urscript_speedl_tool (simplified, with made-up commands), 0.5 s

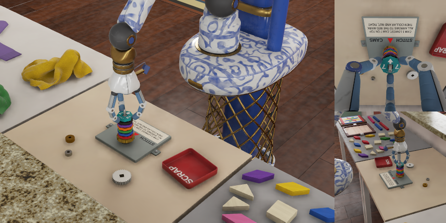R -112 867 1254, -1 100 -1, 32 -1 -95, 45, tips 0 -30 147, 27 15 147, -27 15 147. Base. Camera 980, 1 56 83, 100 -2 0

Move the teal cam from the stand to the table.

speedl(in_tool([0.030, -0.077, -0.057, 0.00, 0.00, 0.00]), a=5)
rq_move(206)
set_thumb([0.000, 0.022, -0.010])
set_index([-0.027, -0.014, -0.014])
set_middle([0.026, -0.016, -0.015])
set_base([0.000, 0.000, 0.000])
